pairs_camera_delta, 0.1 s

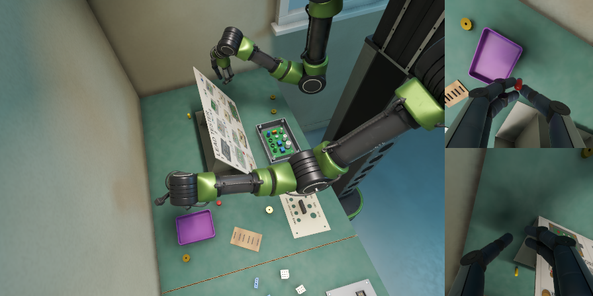R 3 -310 1134, 9 52 85, 68 59 -43, 18, tips 0 -18 146, 12 17 146, -12 17 146. L -122 176 866, 8 53 84, -58 -66 47, 1, tips 0 9 145, 12 -12 148, -12 -6 146. Base. Camera 926, -9 -52 -85

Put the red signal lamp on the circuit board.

R: position x=+0 y=+0 z=+0 rotation rx=+0.1 ry=+0.0 rz=+0.0 grip=-1 thumb thumb_x=+0 thumb_y=+1 thumb_z=+0 index index_x=+0 index_y=+1 index_z=+0 middle middle_x=+0 middle_y=+0 middle_z=+0 | L: position x=+78 y=+9 z=-20 rotation rx=+1.1 ry=+10.8 rz=+21.9 grip=-1 thumb thumb_x=+0 thumb_y=-4 thumb_z=-1 index index_x=+0 index_y=+7 index_z=-2 middle middle_x=+0 middle_y=+0 middle_z=+0 | base forward=+0 left=+0 turn_left=+0.0
